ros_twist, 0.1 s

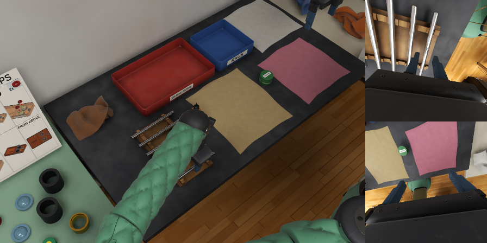R 611 -299 288, 0 0 -100, 0 -100 0, 110. L 548 290 57, 0 0 -100, -100 -1 0, 34. Base. Camera 106 683 1091, 46 -37 -81, -62 -78 0

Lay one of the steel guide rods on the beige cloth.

right_twist: {linear: {x: 0.000, y: 0.000, z: 0.000}, angular: {x: 0.00, y: 0.00, z: 0.00}}
right_gripper: {position: 0.110}
left_twist: {linear: {x: -0.003, y: -0.007, z: -0.055}, angular: {x: 0.00, y: 0.01, z: -0.04}}
left_gripper: {position: 0.034}
cmd_vel: {linear: {x: 0.000, y: 0.000}, angular: {z: 0.00}}
